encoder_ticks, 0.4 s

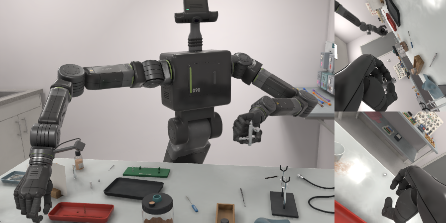R joints 119 83 -145 69 95 -26 12, 434 -693 53, 6 -3 -100, 91 -41 6, 10, tips 17 29 107, 18 64 108, 6 44 74, -10 40 66, -21 39 60. L joints 51 37 -72 122 21 -29 -40, 445 -45 150, 90 -33 -29, 35 94 1, 0, tips 18 -36 106, 19 -55 108, 7 -45 62, -11 -43 55, -23 -42 51. Torso joints 369. Base. Camera 1218 -647 502, -90 36 -24, 39 92 -4
3397,2993,395,2829,3133,1751,2182,10,17,29,107,18,64,108,6,44,74,-10,40,66,-21,39,60,2629,2472,1229,3435,2281,1714,1598,0,18,-36,106,19,-55,108,7,-45,62,-11,-43,55,-23,-42,51,369,0,0,2048

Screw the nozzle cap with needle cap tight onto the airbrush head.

3442,3099,439,2859,3030,1690,2195,10,17,29,107,17,64,107,6,44,75,-10,40,66,-22,39,60,2629,2472,1230,3435,2281,1714,1598,0,21,-56,92,24,-36,93,7,-45,62,-11,-43,55,-22,-42,50,369,0,0,2088
